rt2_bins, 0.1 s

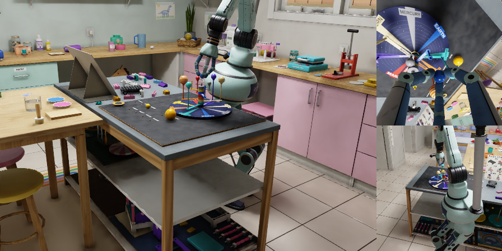R -61 -552 973, -18 -26 -95, -50 -81 31, 21, tips 0 -18 146, 16 9 146, -16 9 146. Base. Camera 638 -2156 1331, -41 85 -34, 90 44 2

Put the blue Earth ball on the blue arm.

0 130 129 123 128 128 128 245 128 128 128 128 128 128 128 128 128 128 128 128
